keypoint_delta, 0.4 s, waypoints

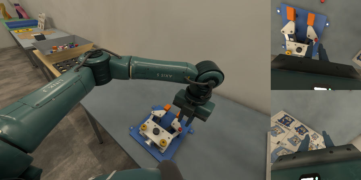R 425 286 156, 0 100 0, -10 0 100, 44. L 188 367 249, 0 100 0, 73 0 -68, 19. Base. Head 15 40. Camera 484, 0 64 76, 100 0 0

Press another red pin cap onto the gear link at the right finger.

R500500500 L500498500500500500500500500 B500502495 E500500
